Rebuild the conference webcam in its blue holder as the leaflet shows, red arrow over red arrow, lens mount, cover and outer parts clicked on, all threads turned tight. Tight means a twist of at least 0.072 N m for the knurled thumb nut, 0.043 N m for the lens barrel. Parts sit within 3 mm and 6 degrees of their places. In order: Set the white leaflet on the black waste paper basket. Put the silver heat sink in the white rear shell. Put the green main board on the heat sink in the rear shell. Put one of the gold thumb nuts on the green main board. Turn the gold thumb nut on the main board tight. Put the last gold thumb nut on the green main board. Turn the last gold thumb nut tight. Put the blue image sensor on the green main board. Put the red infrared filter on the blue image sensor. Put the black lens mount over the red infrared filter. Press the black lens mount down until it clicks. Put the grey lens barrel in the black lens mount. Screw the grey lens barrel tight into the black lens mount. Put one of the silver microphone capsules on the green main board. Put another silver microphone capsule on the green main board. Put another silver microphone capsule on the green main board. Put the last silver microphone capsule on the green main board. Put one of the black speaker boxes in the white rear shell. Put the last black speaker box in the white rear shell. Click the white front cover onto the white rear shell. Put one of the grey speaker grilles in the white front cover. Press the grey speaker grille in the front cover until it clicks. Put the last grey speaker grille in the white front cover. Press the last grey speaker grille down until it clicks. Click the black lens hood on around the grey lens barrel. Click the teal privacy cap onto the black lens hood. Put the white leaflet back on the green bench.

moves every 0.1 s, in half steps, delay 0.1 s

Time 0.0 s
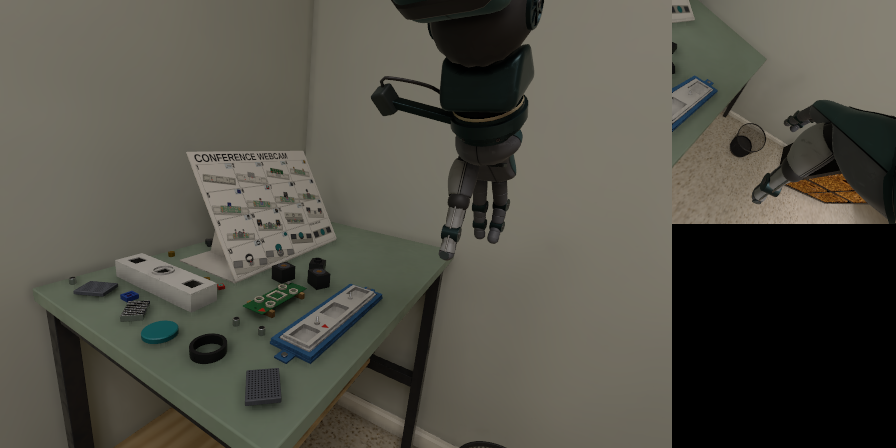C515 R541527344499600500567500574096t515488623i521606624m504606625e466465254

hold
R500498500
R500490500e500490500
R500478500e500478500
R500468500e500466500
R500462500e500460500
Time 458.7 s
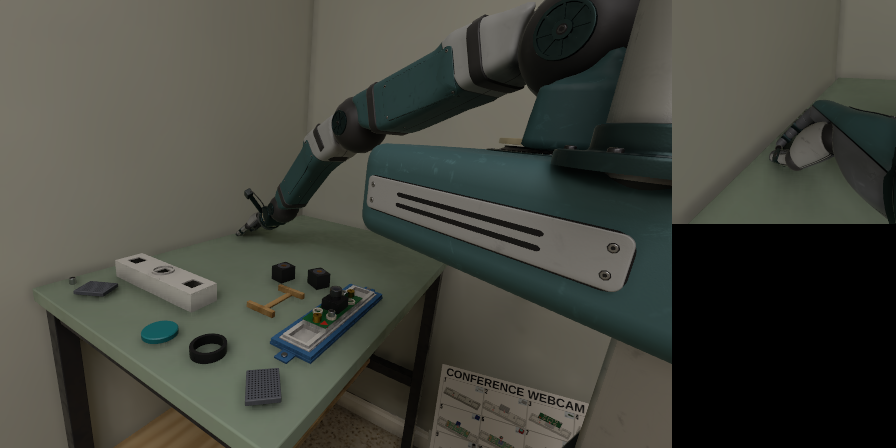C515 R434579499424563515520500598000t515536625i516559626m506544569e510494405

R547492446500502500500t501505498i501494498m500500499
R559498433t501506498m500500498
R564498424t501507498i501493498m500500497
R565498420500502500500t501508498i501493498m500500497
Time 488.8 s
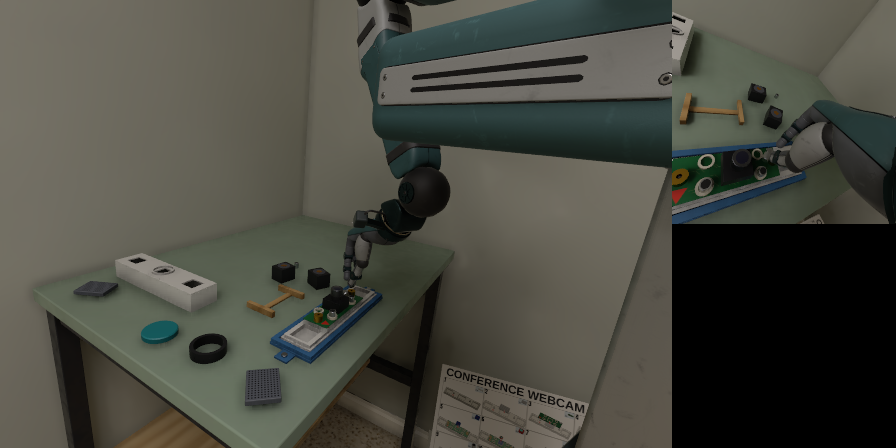C515 R512566401480598500471494596003t515534624i516560625m507543575e515438409

hold
R501500502
R499500502500500500500
hold
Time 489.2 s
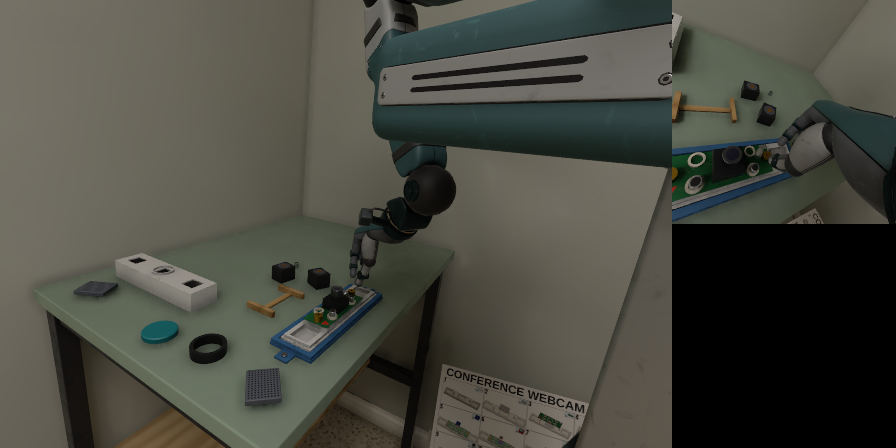C515 R515566401480598501474494596008t515530624i515563625m507543575e517438410

hold
hold
R486510496499498502500
R475518491499496504500
R477520492499496504500
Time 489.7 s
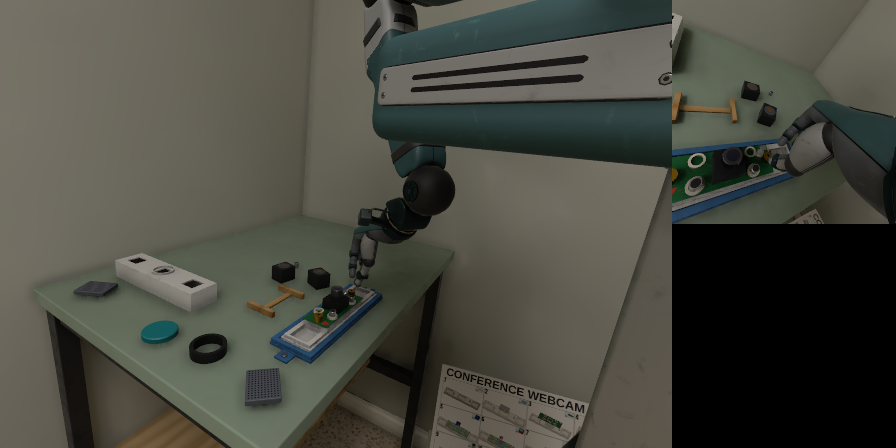C515 R513567401479598500473494596008t515530624i515563625m507543575e514440409

R485520496
R492514500
R497510503
R499508502500500500500
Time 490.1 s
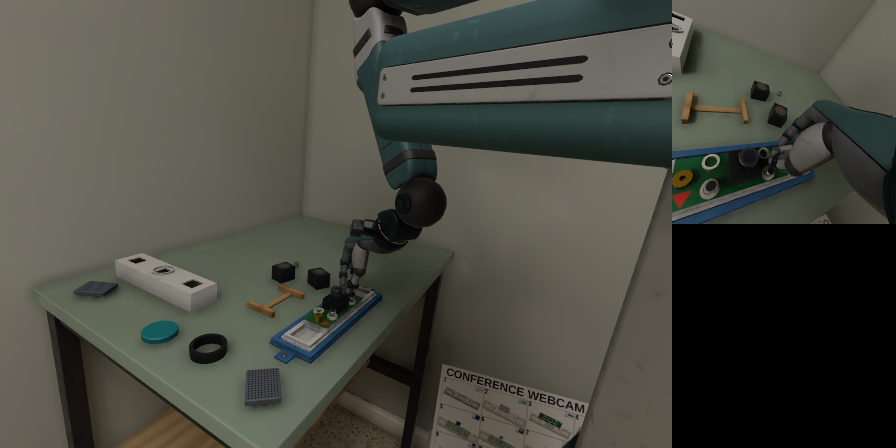C515 R510571400478597499471494596008t515530624i515563625m507543575e512443408

R501508498
R501508498
R500508500
R500508500t499498501
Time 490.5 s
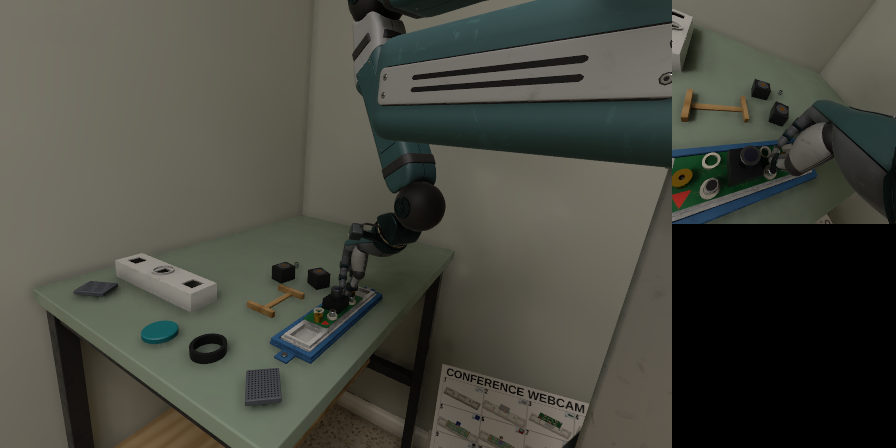C515 R510572400478597499471494596006t516532624i515563625m507543575e512444409

hold
Rt498497501
hold
Rt498496501
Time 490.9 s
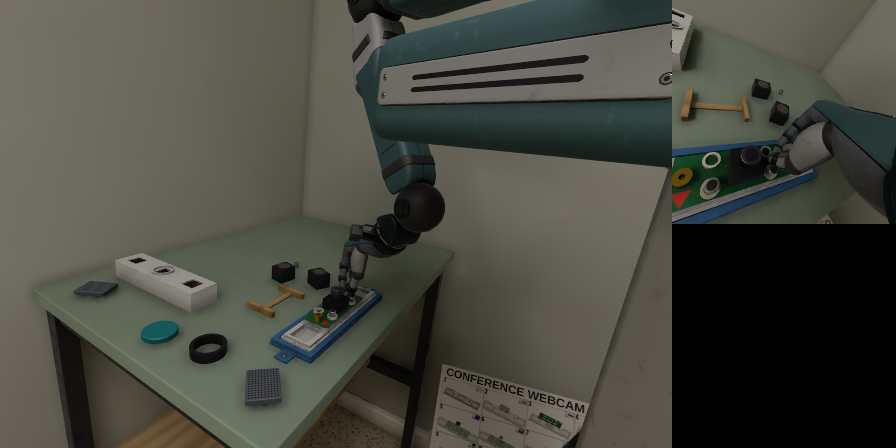C515 R510572400478597499471494596006t516532624i515563625m507543575e512445409

hold
Ri500501501
R500502500t497495501
Rt498498500i500496500
Rt499499500i501494500
R502502499t499500500i500493500
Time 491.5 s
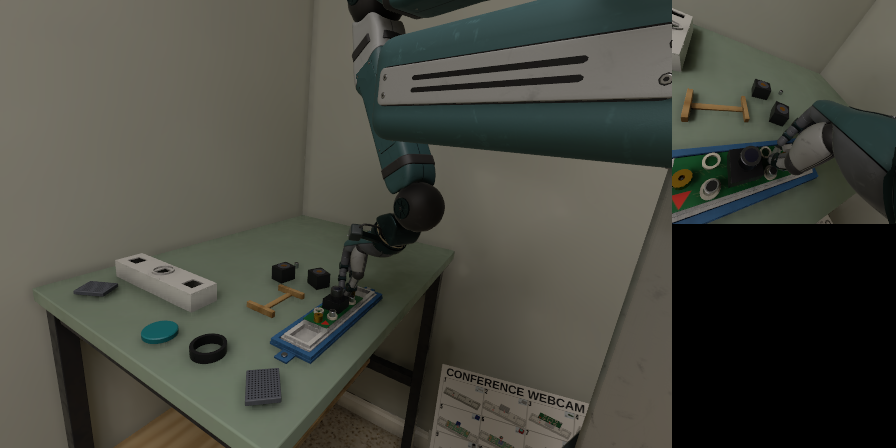C515 R510572400478597499471494596007t516531624i515563626m507543575e512445408

R502502499t500504499i501495498m500500499
Rt500507498i501492497m500500497
hold
Rt500507499i501495499m500500497
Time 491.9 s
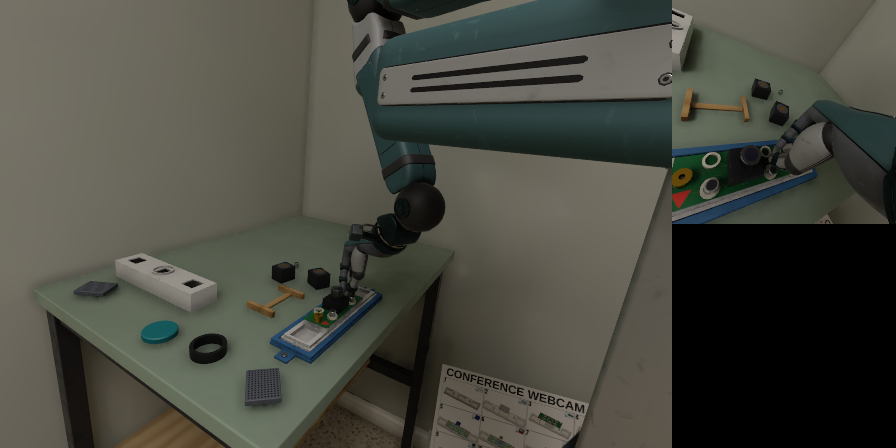C515 R510572400478597499471494596002t516533624i516557625m507544573e512445409

Rm500500497
Rm500500497
Rm500500497
Rm500500497
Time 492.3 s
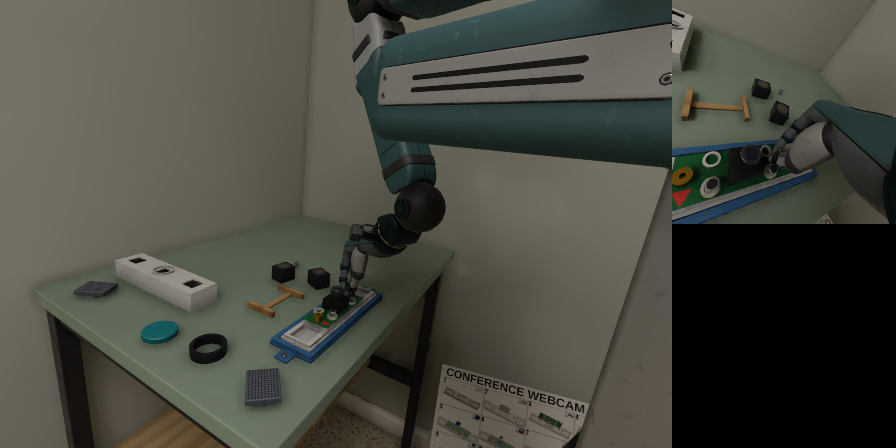C515 R510572400478597499471494596002t516533624i516557625m507544568e512445409

hold
Rm500500497
hold
R499500502
R499496502
hold
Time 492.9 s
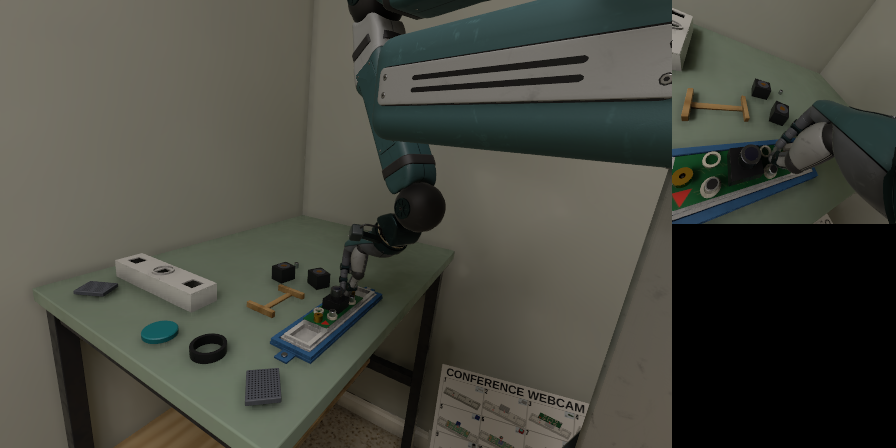C515 R510572400478597499471494596002t516533624i516557625m507544565e512444409

R500494500
R500492500
R500490500t500506499i500496499m500501499
R500488500
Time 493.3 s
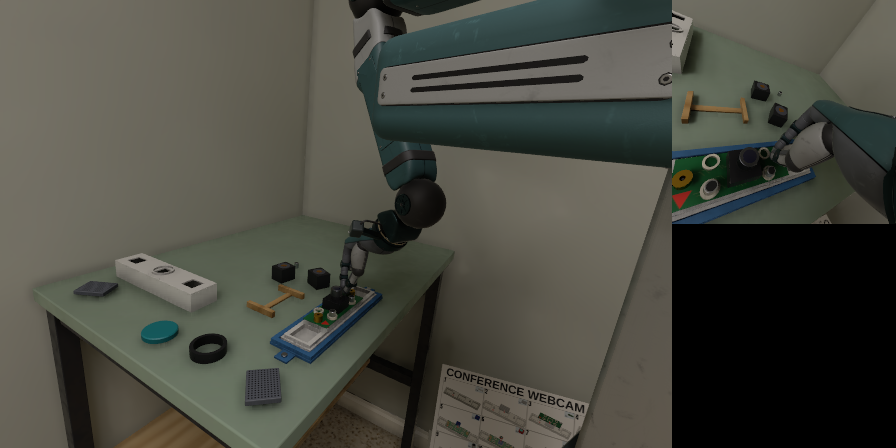C515 R510570400478597499471494596000t516539623i517553624m507544565e512443408

R500488500
R500492500t500503499i501497499
Rt499497501i499504501m499499510
Rt499498501i499503501
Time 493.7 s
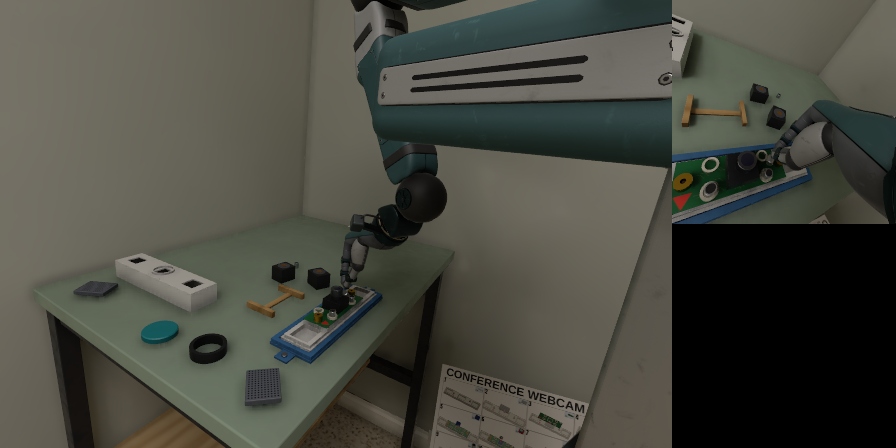C515 R510568400478597499471494596000t516540623i517553624m507544566e513441408

R500500500t499498501
Rm500500502
Rm500500501
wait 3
Rt500498500i500503500
Rt500493500i499508500
Rt500493500i499507500
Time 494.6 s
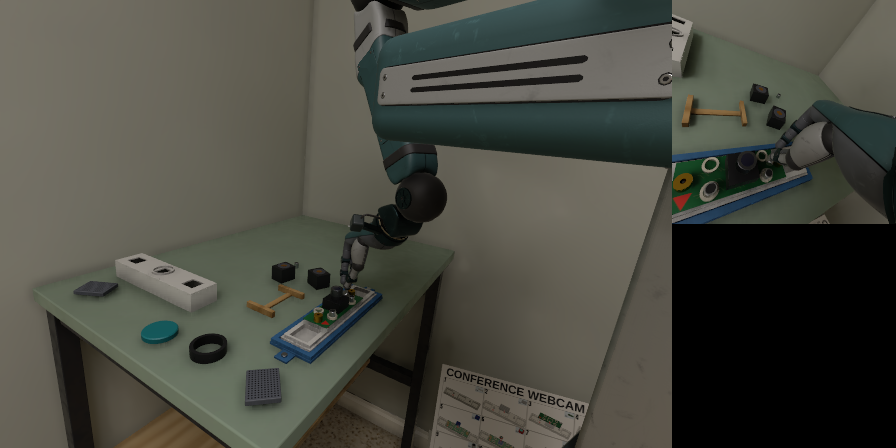C515 R510568400478597499471494596000t515537624i516556625m506544574e513441408

hold
hold
hold
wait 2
R502500509
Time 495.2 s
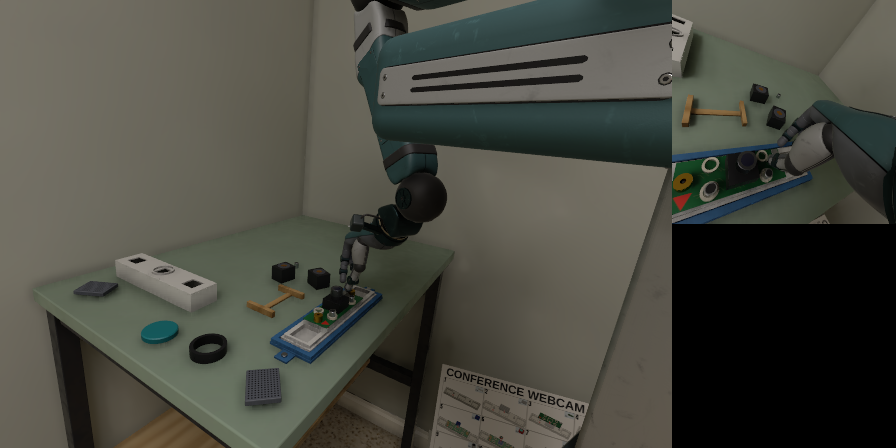C515 R510568400478597499471494596007t515531624i515562625m506544575e513441408

R502502515501502498500
R501506513
R500510506
R500508500
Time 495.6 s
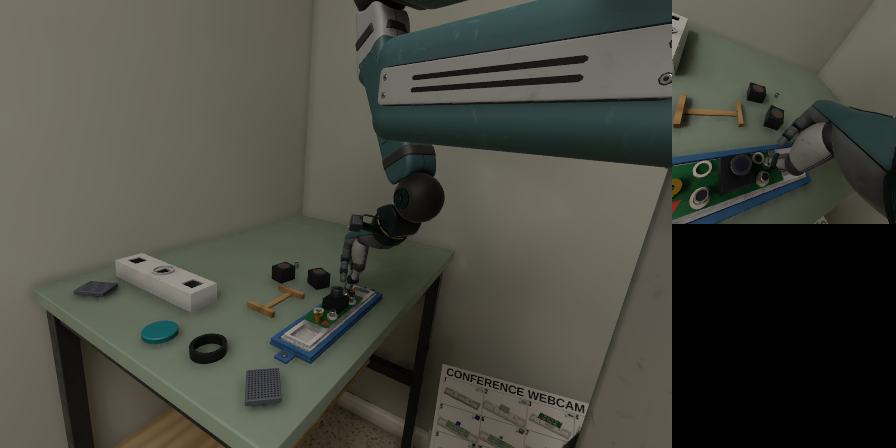C515 R510569402478598500472494596007t515531624i515562625m506544575e514440409

R498504499
R496504499499500502500
R494502498
R492500500t501498500
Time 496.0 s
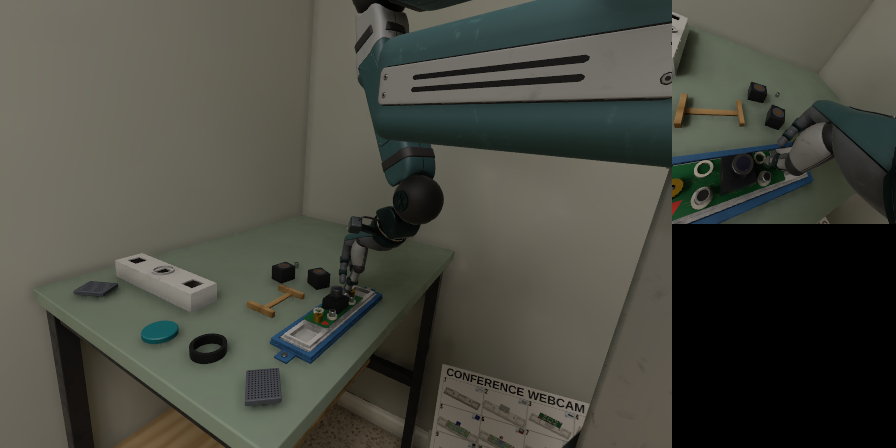C515 R510570402478597499472494596006t514532624i515562625m506544575e513441408

R490500499499500502500
R492500498
R493500496499500502500t501498501
R492502498
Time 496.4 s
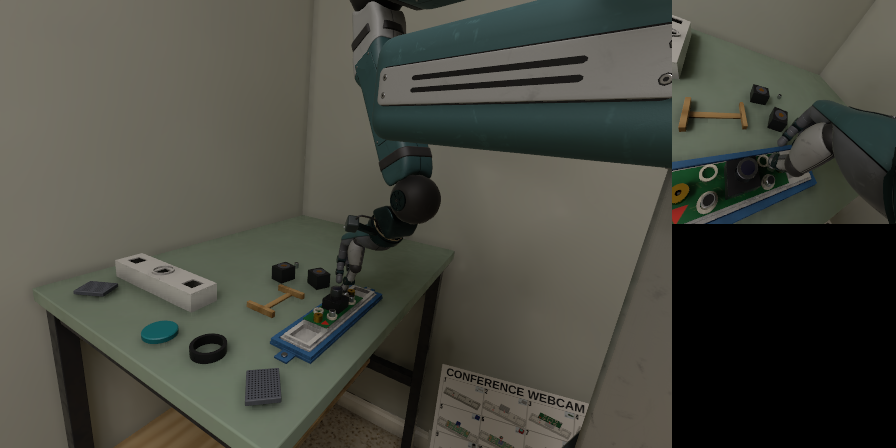C515 R508570402477597499472495596008t515530624i515562625m506544575e512441408

R494502498499500502500t500500501
R494500498t500501500
R494500498499500502500
R494498498
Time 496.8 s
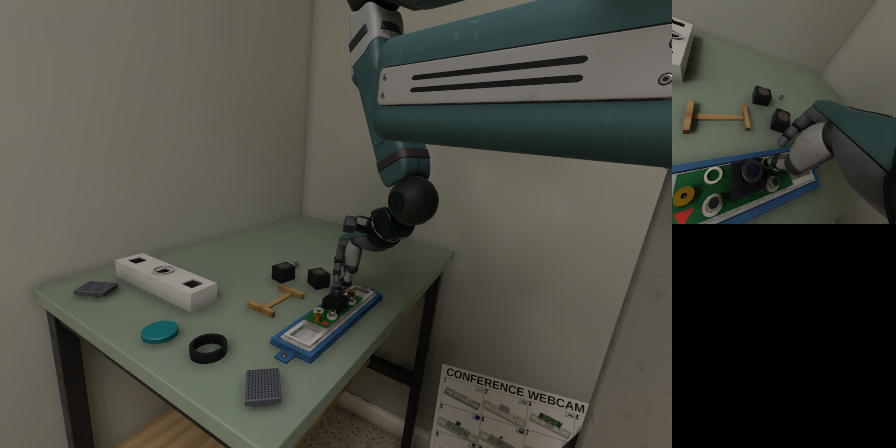C515 R506570401475597498472495596008t515530625i515562625m506544575e511441407

R498496499
R500494500
R502490499
R509486496
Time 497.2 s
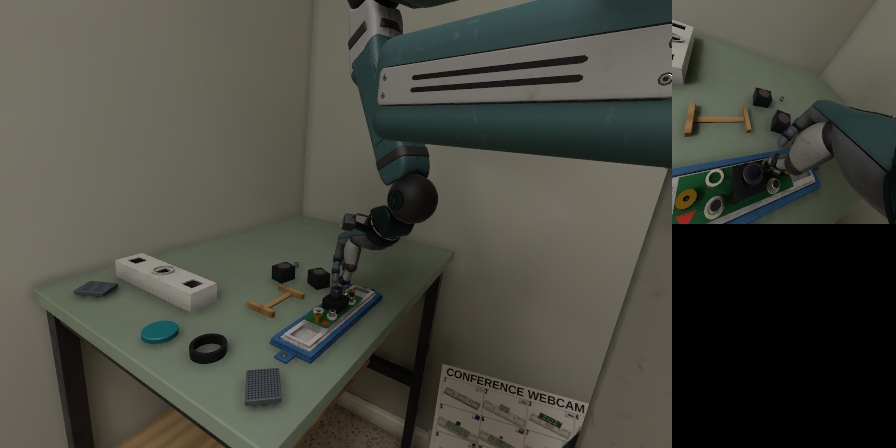C515 R506569401475597498472495596008t515530625i515562625m506544575e511440407

R518486494502500499500
R522490494503500497500
R522494494501500496500
R514496495
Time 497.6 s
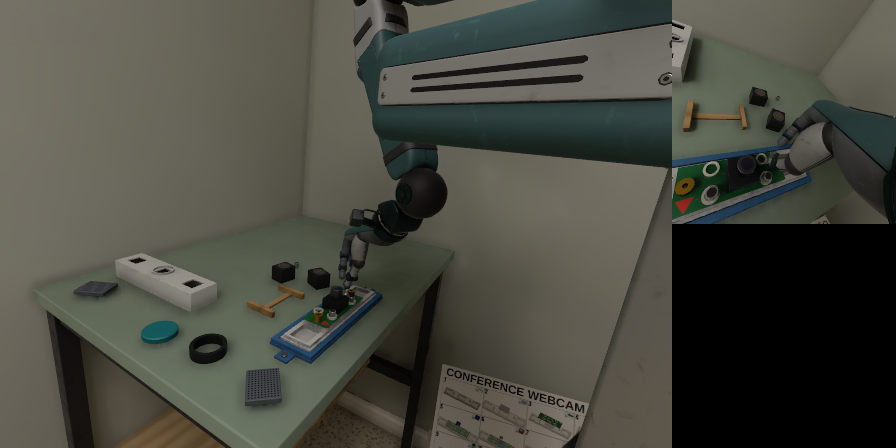C515 R510567400477597499472494596008t515530625i515562625m506544575e512439408

hold
hold
hold
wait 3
R496510499504496499500
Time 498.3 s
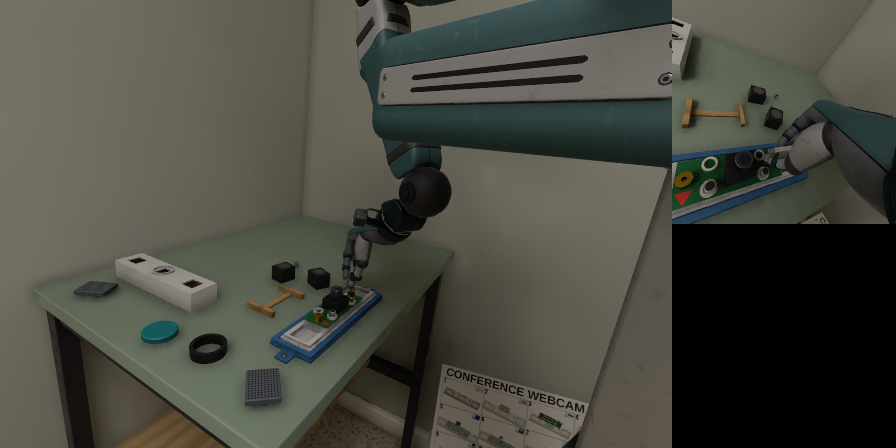C515 R511566400478597500472494596008t515530625i515562625m506544575e513439408

R492520498508492500500
R494522498
R496518501
R499512504
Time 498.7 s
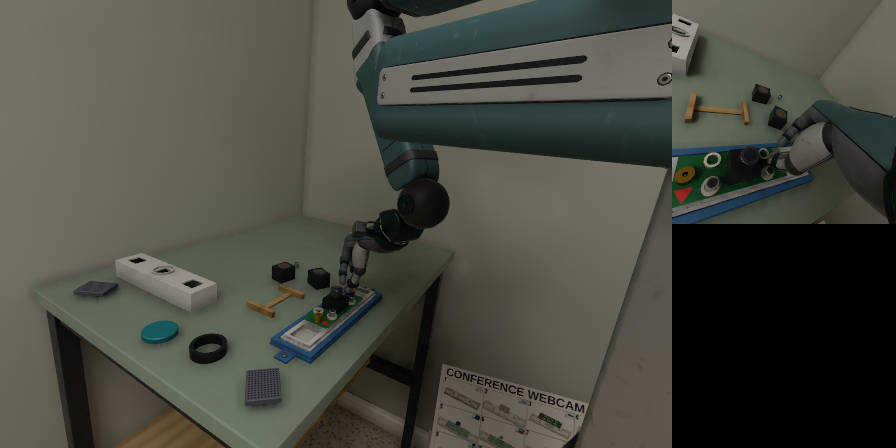C515 R510570400478597502469491595008t515530625i515562625m506544575e512444408

R498506506
R499506502
R501508498
R501508498
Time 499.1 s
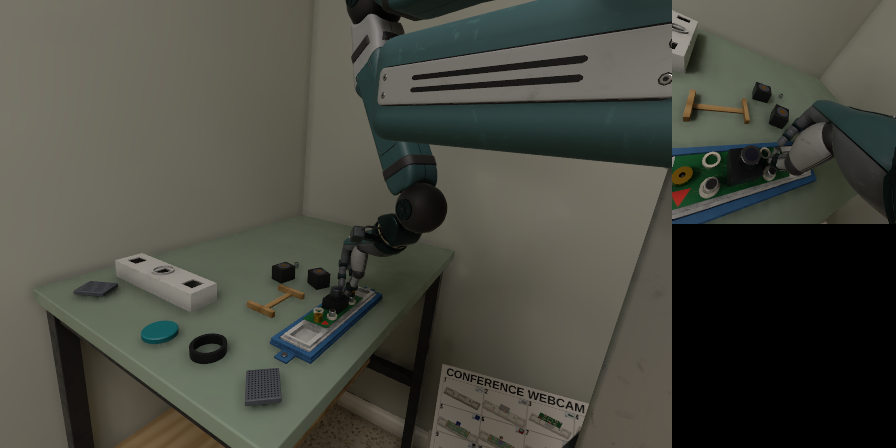C515 R510572400477597502469491595007t516531624i515562625m506544575e512446408

R502508501t499499500
R502506501
hold
R500504500t498497500
Rt497496500
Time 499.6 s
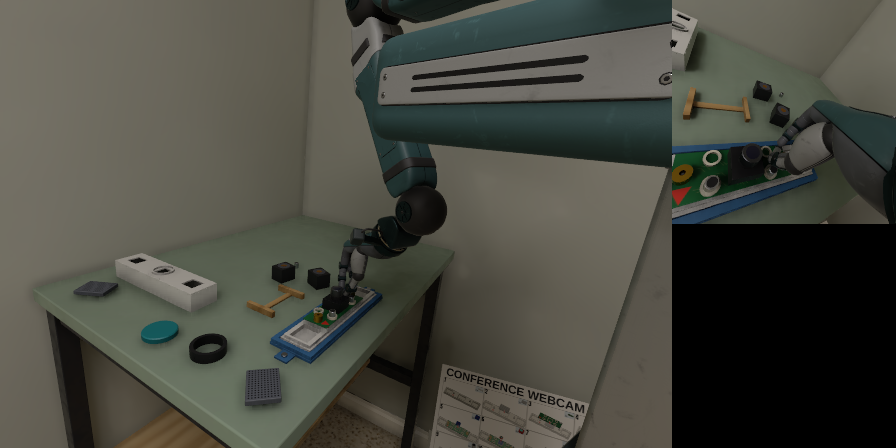C515 R510572400478597502469491595006t517532624i515562625m506544575e512446408

hold
Rt497496501
Rt497496501
Rt496495501
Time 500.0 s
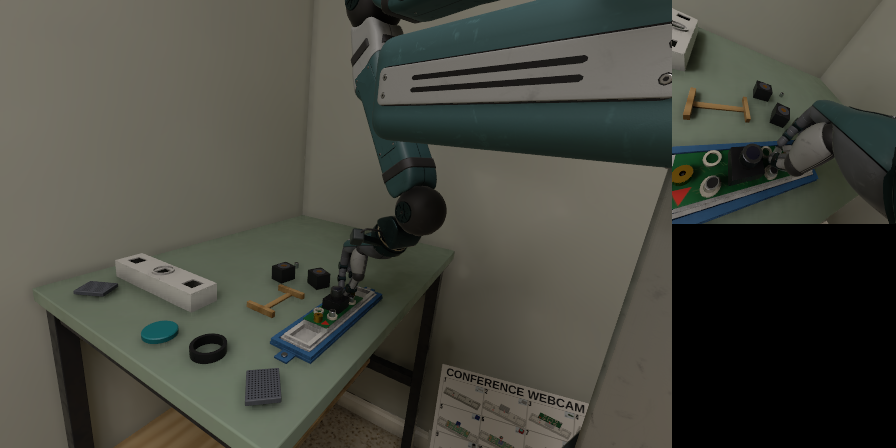C515 R510572400478597502469491595006t516532624i515562625m506544575e512446408

Rt496495501
hold
Rt496495501
Rt497496501i500496500
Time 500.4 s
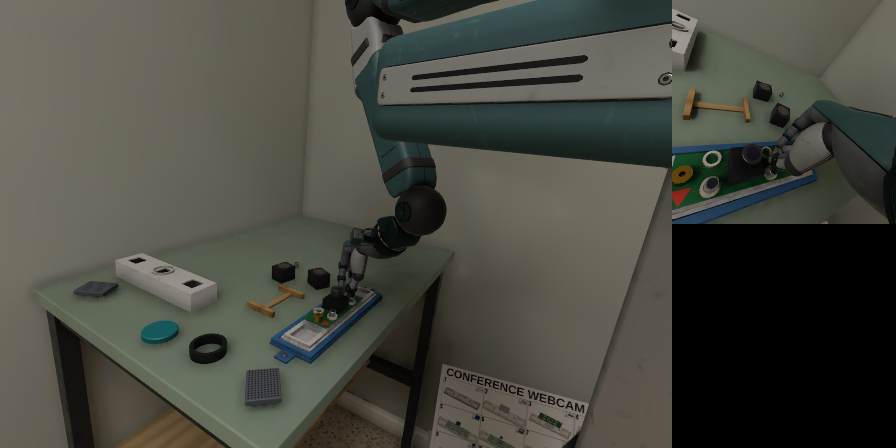C515 R509572400478597502469491595007t516531624i515562625m506544575e512446408

R503504497t499498500
R503504495i501496500
Ri501495500
R501502496i500498500
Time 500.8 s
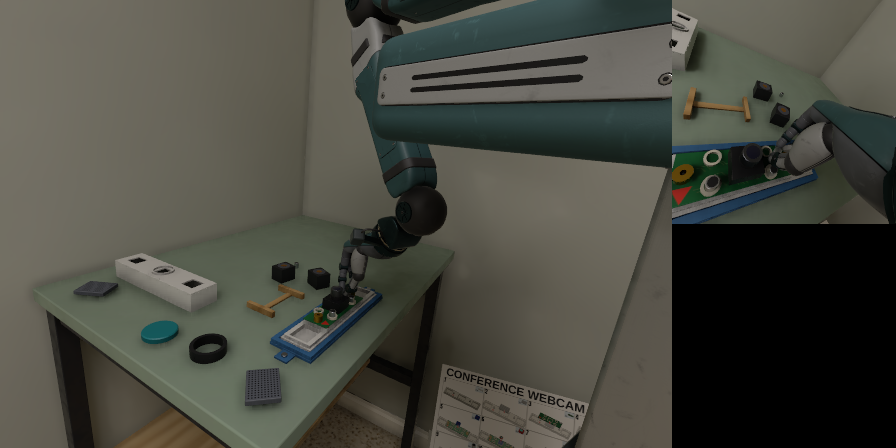C515 R510572400477597502469491595003t517533623i516559625m506544574e512447408

Rt498501500i500496499m500500499
Rt499505499i501493497m500500497
Rt500507498i502490496
Rm500500497
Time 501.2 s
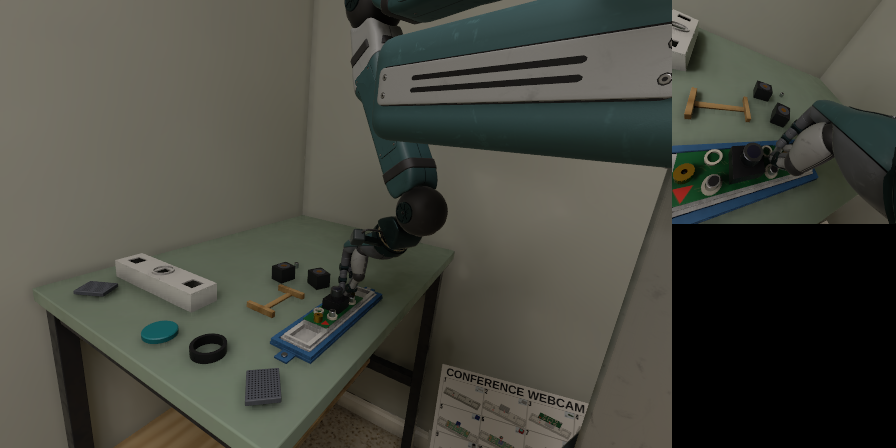C515 R510572400477597502469491595002t516534623i516558626m506544573e512447408

Rt500507498i502490497m500500497
Ri501490497m500500497
Rm500500497
hold
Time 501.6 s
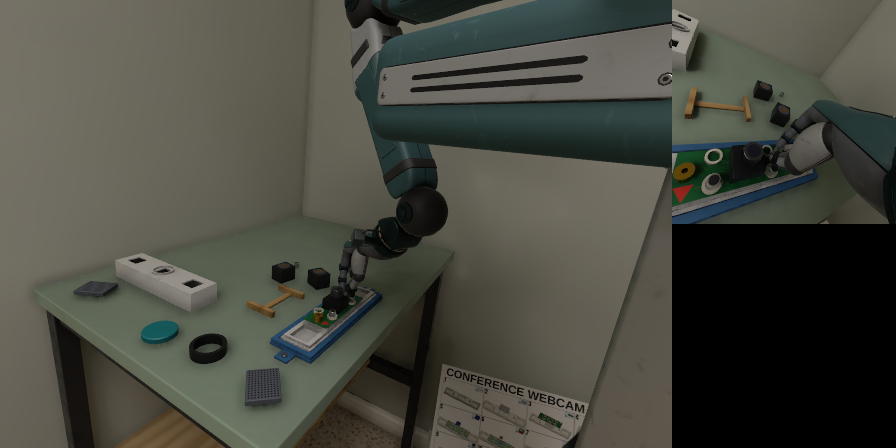C515 R510572400477597502469491595001t517534623i516557625m506544570e512447408

Rm500500497
hold
hold
R502500499m500500497
hold
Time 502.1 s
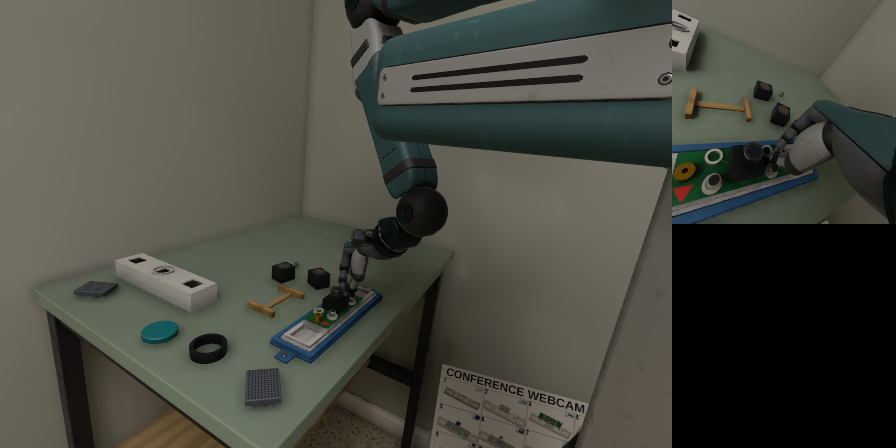C515 R510572400477597502469491595002t517534623i516557625m506544566e512447408

R501498498
R500496500m500501498
R500496500
R500496500t500505499i501494498
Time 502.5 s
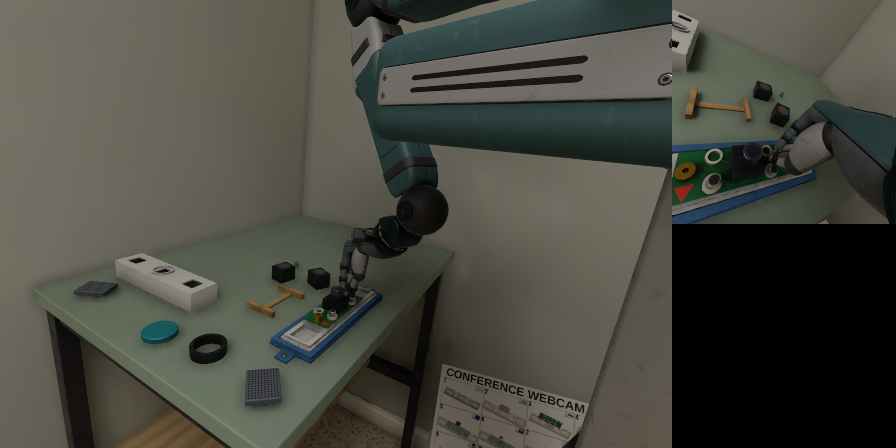C515 R510572399478597502469491595002t516534623i516557625m506545563e512446408

Rt500503500i501497499m500500501
Rm500499502
Ri500497499m500499503
hold
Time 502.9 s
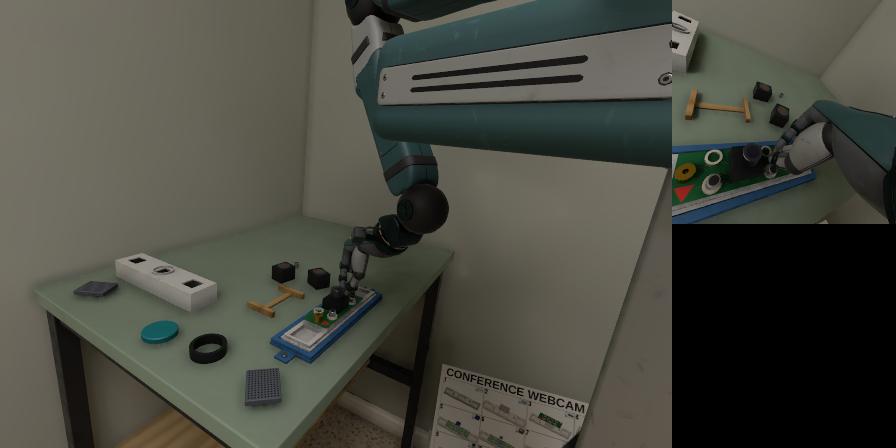C515 R510571399477597502469491595003t516533624i516557625m506545564e512446408

hold
R500494500
R500488500
R500484500
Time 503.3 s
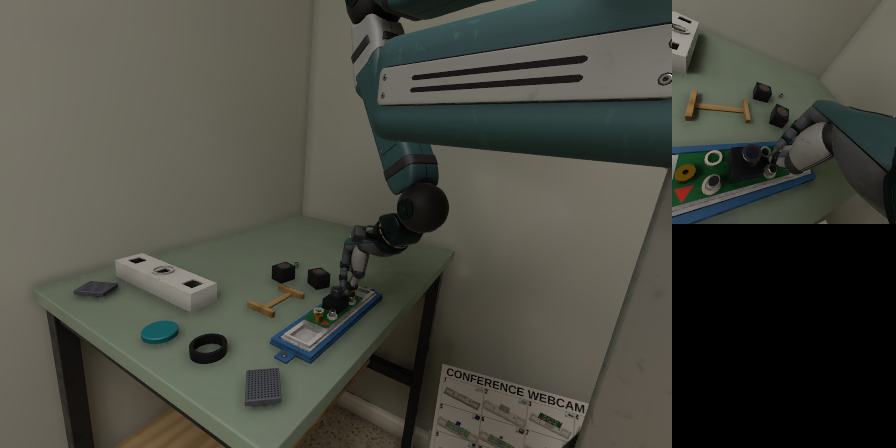C515 R510570399477597502469491595003t516533624i516557625m506544566e512445408

R500486500
R500492500
hold
hold
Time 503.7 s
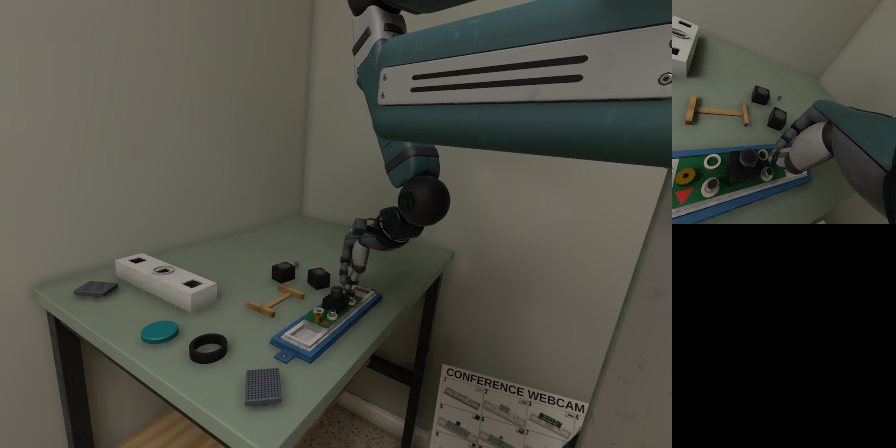C515 R510568399477597502469491595003t516533624i516557625m506544566e512443408

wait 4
R506490508501506502500
R512482516500514508500
R521490524499524512500
R527504532498528516500
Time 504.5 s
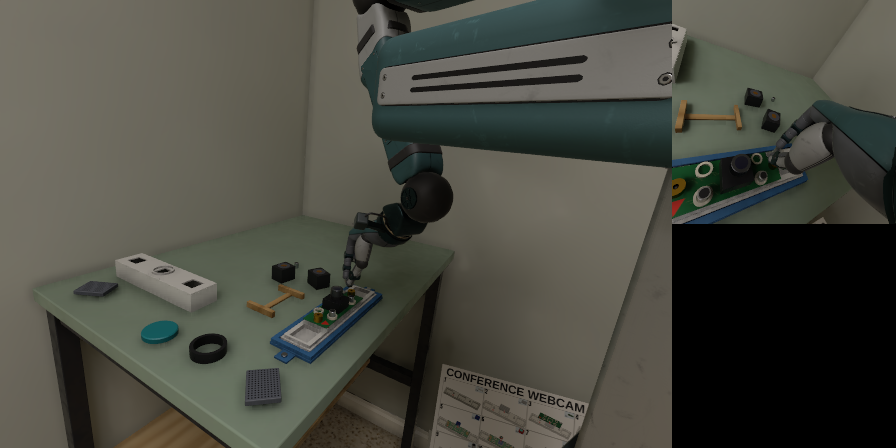C515 R511566402474596504476490597003t516533624i516557625m506544566e514441409

R528512536498532516500
R530512537497532518500
R532512535497532518500
R532512535499532518500
